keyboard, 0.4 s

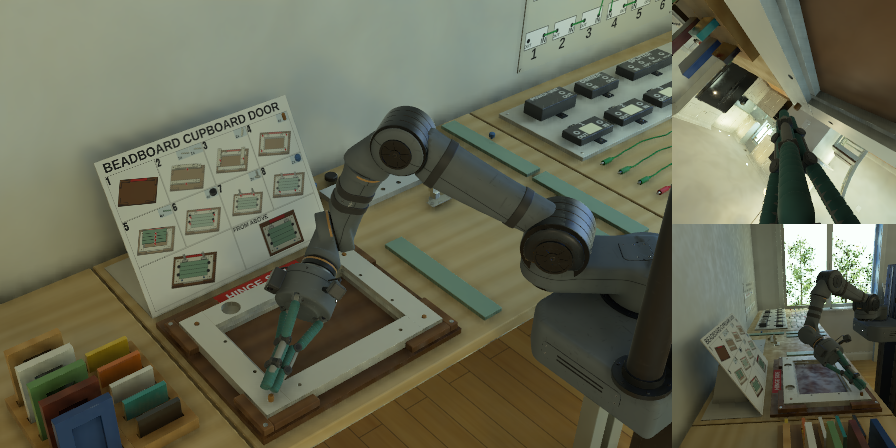R -104 1058 1052, -34 39 -85, 15 92 36, 2. Base. Camera 1906, 0 58 82, 100 0 0

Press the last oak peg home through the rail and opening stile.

> f2 s2 i15 l6 x2
